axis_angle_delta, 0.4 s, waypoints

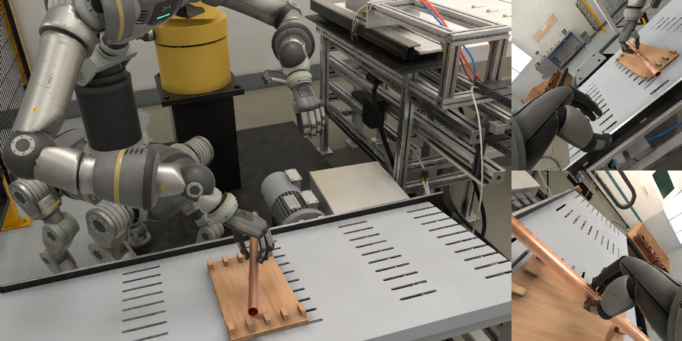R 671 -265 101, 9 -10 -99, 85 53 2, 14, tips 13 25 104, 17 51 105, 3 52 105, -11 51 102, -23 47 92. L 620 91 209, 9 -9 -99, -70 70 -13, 30, tips 13 -18 105, 17 -61 105, 3 -61 105, -10 -61 102, -23 -63 91. Camera 1093 -914 749, -46 73 -50, 87 50 -6

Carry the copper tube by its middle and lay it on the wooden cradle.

right position: 0.8 -0.9 -1.0; rotation: -0.08 0.08 0.99 12.6; gripper: 0.1; thumb: -0.1 1.6 -0.5; index: 0.0 -1.1 -0.4; middle: 0.1 -0.3 -0.1; ring: 0.0 0.0 0.0; little: 0.0 0.1 0.0
left position: 0.0 -0.1 0.0; rotation: -0.78 0.63 0.00 0.4; gripper: 3.0; thumb: 0.0 0.0 0.0; index: 0.0 -0.1 0.0; middle: 0.0 0.0 0.0; little: 0.0 0.0 0.0
